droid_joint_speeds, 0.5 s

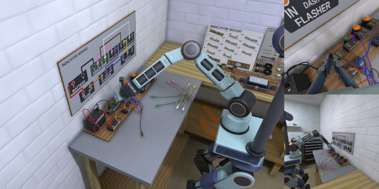R joints 16 54 46 89 85 -58 -75, 726 32 85, 57 -37 -73, -54 -84 1, 11. Torso joints 340. Base. Camera 147 967 1009, 31 -71 -63, -92 -40 0

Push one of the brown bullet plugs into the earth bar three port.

[-0.02, 0.06, -0.03, -0.01, -0.02, 0.02, 0.03, 1.00, 0.000, 0.000, 0.000, 0.000]
